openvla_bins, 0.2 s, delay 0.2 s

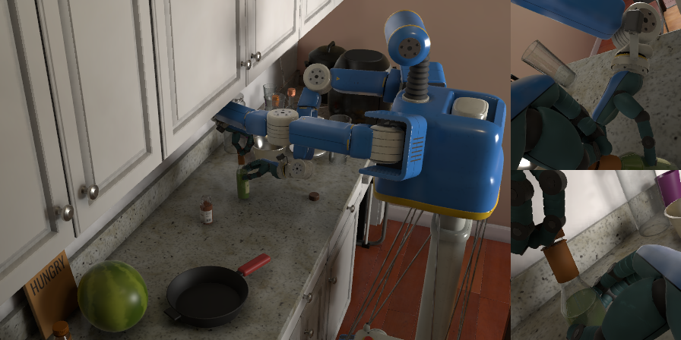R -38 20 2267, -91 42 3, -19 -47 86, 35, tips 20 25 124, 20 77 126, 5 73 126. L -44 -60 2215, 1 88 48, -92 20 -35, 0, tips 7 -48 119, 19 -41 117, 4 -56 124. Camera 1194, 0 -88 -48

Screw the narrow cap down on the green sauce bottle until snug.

128 128 128 128 128 128 53 128 128 128 128 128 128 128 128 128 128 121 124 127 127 128 1 125 152 143 129 115 137 128 121 134
